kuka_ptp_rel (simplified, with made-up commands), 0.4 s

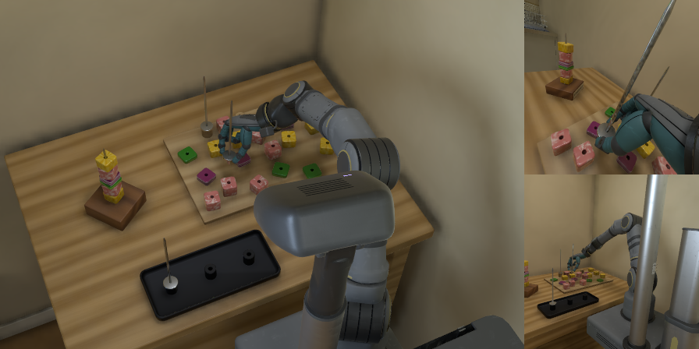R joints 31 28 23 95 44 50 -54, 532 43 104, -20 45 -87, 91 42 1, 15, tips 13 19 104, 13 56 105, 5 38 53. Torso joints 456. Base. Camera -440 434 1368, 56 -27 -79, -41 -91 2

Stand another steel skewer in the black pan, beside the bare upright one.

PTP_REL {A1 0.82, A2 -7.78, A3 4.71, A4 11.95, A5 1.10, A6 4.68, A7 -10.00}
GRIP(0.1)
